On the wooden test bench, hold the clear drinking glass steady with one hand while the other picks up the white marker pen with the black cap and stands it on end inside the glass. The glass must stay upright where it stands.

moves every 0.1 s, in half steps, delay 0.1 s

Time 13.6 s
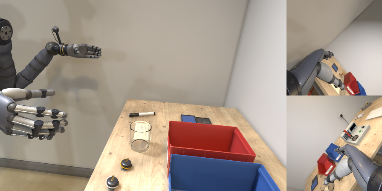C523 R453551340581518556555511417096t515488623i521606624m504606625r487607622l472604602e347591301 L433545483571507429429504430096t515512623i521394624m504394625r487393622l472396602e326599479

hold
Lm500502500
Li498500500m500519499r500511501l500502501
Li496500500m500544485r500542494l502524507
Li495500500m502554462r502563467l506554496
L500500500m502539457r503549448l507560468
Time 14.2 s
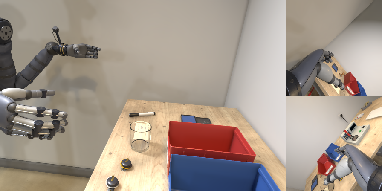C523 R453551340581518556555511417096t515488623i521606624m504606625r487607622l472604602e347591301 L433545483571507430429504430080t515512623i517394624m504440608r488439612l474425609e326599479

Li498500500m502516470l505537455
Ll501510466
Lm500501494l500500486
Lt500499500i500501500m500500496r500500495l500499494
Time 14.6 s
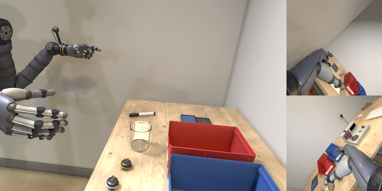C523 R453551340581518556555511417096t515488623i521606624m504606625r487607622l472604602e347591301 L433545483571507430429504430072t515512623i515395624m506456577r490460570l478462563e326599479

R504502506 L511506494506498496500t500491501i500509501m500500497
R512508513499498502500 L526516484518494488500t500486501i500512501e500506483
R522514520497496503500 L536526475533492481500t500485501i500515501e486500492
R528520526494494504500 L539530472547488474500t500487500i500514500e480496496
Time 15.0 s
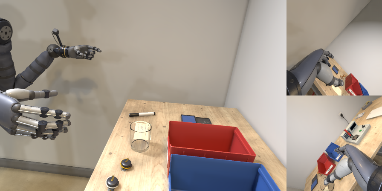C523 R455553343580519557556511418096t515488623i521606624m504606625r487607622l472604602e349591302 L438548480574510433433519429051t515499624i515408625m506456574r490460566l479461560e326599478

R531522530491494505500 L539530472555488470500t500487500i500513500
R531522530491492505500 L537532472559488472500t500487500i500512500
R529524529491492505500 L540534471560490472500t500498500i500502500
R529526529493492506500 L542536469562490475500t501487499i501513499m500500498r500499498l500499498
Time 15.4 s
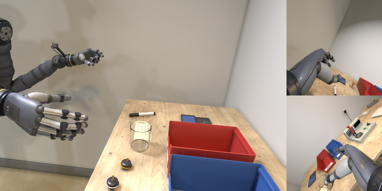C523 R462558349576526560560508420096t515488623i521606624m504606625r487607622l472604602e355591304 L447556475582519446447561441031t515485624i515422625m506456574r490460566l479461560e323597482

R529528529493492506500 L543538468562492479500t500499500i500504500m500501500r500499500l501500500
R530526527491492505500 L543538468563494482500t499497500m500500501
R530526527491492505500 L543540468564496485500t500491498i500509498m501500500r499500500l501500500
R530528527493492506500e526492506 L543540468563498487500t502476494i503524493m500500497r500500497l500500498
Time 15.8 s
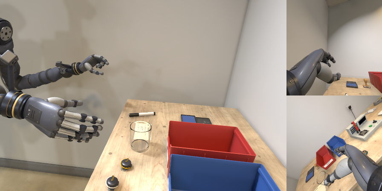C523 R468564355571532563564506424096t515488623i521606624m504606625r487607622l472604602e360590307 L456564468588529462460588475021t515479624i516429625m506457574r490459566l479461559e329594493

R528530526493494506500e524492505 L543542468565500489500t500495499i500504499m500500499r500500499l499500500
R528528526491494505500 L544544466566502492500t499510502i498488503m500500501r500500501l500500501
R528528526491492505500 L545544468566504496500m500500502
R528530526491492505500 L544546470565504500500
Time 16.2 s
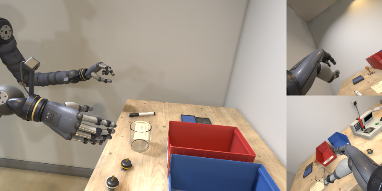C523 R474571361566539564568505427096t515488623i521606624m504606625r487607622l472604602e365589309 L466574462590538478466592520020t515478624i515429625m507457574r490460566l479461559e340589502

R528530526491492505500 L544546470566506502500
R526530526491492505500 L542546469565508504500
R526528526492492503500 L541546473564510508500
R528528528492492503500 L540546475564512512500
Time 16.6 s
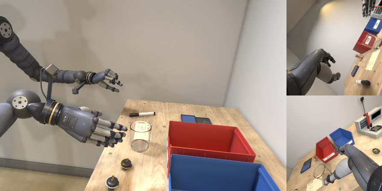C523 R480578367561545566572503431096t515488623i521606624m504606625r487607622l472604602e370587312 L475585456588547494466571562024t515481624i515427626m506457574r490460566l479461560e354583509

R528528528491492505500 L541544478563514514500
R528530528489490506500 L538544481562516518500
R528530526489490506500 L536544484560516522500e597412528
R526528527490490504500 L534544490559518524500e595416510
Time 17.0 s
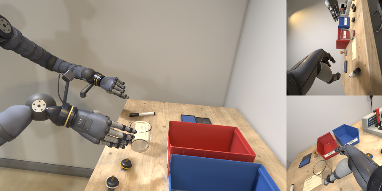C523 R486584373554552566577501436096t515488623i521606624m504606625r487607622l472604602e376585315 L483595452582557510468530590024t515481624i515427626m506457574r490460566l479461560e373566517

R522524526492492503500 L529542492549518522500e581432498
R516518519495496502500 L524538499534514518500
R508510512497498501500 L516526498519510512500
R502502505 L505510498
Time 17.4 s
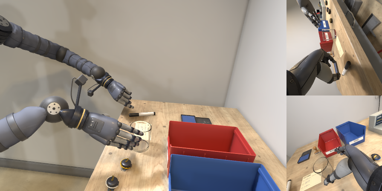C523 R489589377550556566579500439096t515488623i521606624m504606625r487607622l472604602e380584318 L489603452576563518476501597024t515481624i515427626m506457574r490460566l479461560e387556515

R500500500
hold
hold
hold
R517518522 L512512503
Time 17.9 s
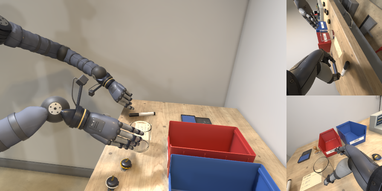C523 R489589377550556566579500439096t515488623i521606624m504606625r487607622l472604602e380583318 L489603452576563518476500597024t515481624i515427626m506457574r490460566l479461560e387555515

R534536544e523496546 L520526504
R545550561e529492561 L520542504502500501500
R547552562 L514548503
R536542551 L506542502
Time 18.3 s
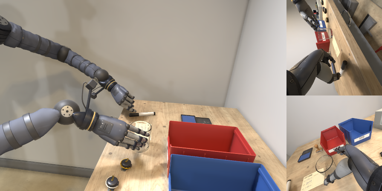C523 R497597387550556566580500440096t515488623i521606624m504606625r487607622l472604602e385582330 L492610453575563519476499597024t515481624i515427626m506457574r490460566l479461560e390558512

R523528535 L500528500
R510512517 L498512499
L498504499
R501500498
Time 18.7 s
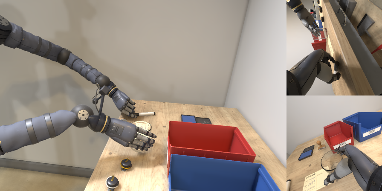C523 R501602393550556566580500439096t515488623i521606624m504606625r487607622l472604602e388581336 L493615453575563519476500597024t515481624i515427626m506457574r490460566l479461560e390559511

hold
Rt500504501i500496501m500496500r500496500l500497502 Lt500495500i500505500
Rm500495500r500495500 Lt500494500i500506500
Rt500504501i500493501m500495500r500495500l500497502 Li500506500
Rt500507500i500494500m500495500r500495500l500496502 Lt500496500i500507500
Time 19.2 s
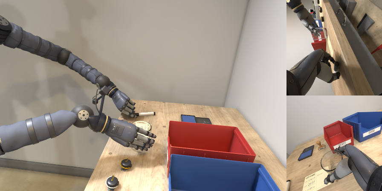C523 R501602393550556566579500439095t515492624i521601625m504602625r488602622l472602604e388581336 L493615453575563519476500597017t515476624i515432626m506457574r490460566l479461560e390559511

Rt500506500i500495500m500495500r500495500 Lt500496500i500507500
Rt500505500i500496500m500495500r500495500l500497501 Lt500496500i500507500
Rt500505500i500495500m500495500r500495500 Lt500496500i501507500
Rt500506500m500495500r500495500l501500500 Lt500498500i500503499
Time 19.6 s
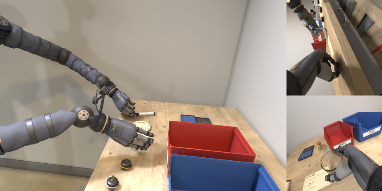C523 R501602393550556566579500439081t515499624i521594626m504596625r488596622l472597606e388581336 L493615453575563519476500597009t515472624i515439626m506457574r490460566l479461560e390559511

Rt500505500i500496500m500495500r500495500l501494503 Lt501495499i501507498
Rt500505500i500501500m500495500r500495500l500485504 Lt501489497i502511496m500500497r500500497l500500498
Rt500501500i500501500m500495500r500495500l500497501 Lt502485496i503515495l501500497
Rt500503500i500498500m500499500r500496500l500498501 Lm500500497r500500497
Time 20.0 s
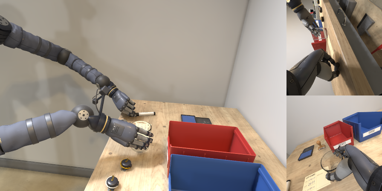C523 R501602393550556566579500439073t515503624i521592625m504591625r488589622l472587609e388581336 L493615453575563519476500597007t515471624i516441626m506457573r490460564l479461558e390559511

Rt500509500i500495500m500499500 Lt501487497i502513496m500500497r500500497l501499497
Rt500515500i500492500m500497500r500499500 Lt501491498i500508498m500500497
Rt500516500 L498498499t501493498i500507498m500500497r500500497l500500498
Rt501517500i500492501m500495500r500498500l500498500 L501482498m500500497r500499497l500500498
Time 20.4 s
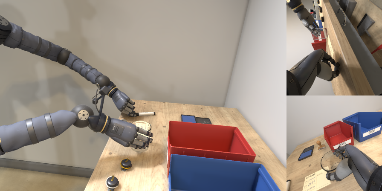C523 R501602393550556566579500439070t515505624i521590625m504591625r488588622l472588610e388581337 L493615453575563519476500597007t515471624i516441626m506456569r490460561l479460555e390559511

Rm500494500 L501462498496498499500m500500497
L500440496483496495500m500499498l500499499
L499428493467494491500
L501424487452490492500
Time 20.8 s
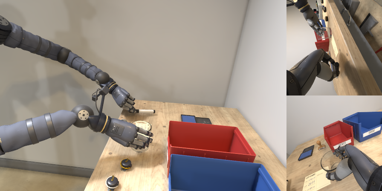C523 R501602393550556566579500439070t515505624i521590626m504590626r488588622l472586609e388581337 L493605452576563515475508596008t515471624i516441626m507456566r490459558l479460553e387557514

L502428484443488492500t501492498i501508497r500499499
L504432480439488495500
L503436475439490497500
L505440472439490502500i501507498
